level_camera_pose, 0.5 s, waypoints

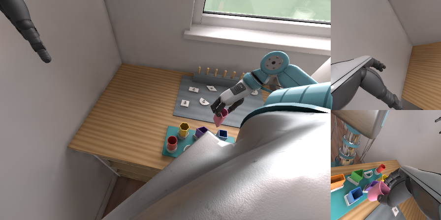R 228 464 327, 0 100 1, -98 0 -21, 24, tips 15 27 124, 21 67 125, 4 66 125. L -266 161 288, 0 100 0, 64 0 -77, 96, tips 15 12 123, 21 -106 124, 4 -106 125. Base. Head -40 54. Camera 660, 0 81 59, 100 0 0
R557616332500600501402500479024t500500500i500500500m500500500 L434540322500600500564500423096t500500500i500500500m500500500 B500500500 E500500

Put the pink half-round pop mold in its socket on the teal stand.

R542613322500600500429500429011t501516496i500489497m500494498 B500501500 E501499
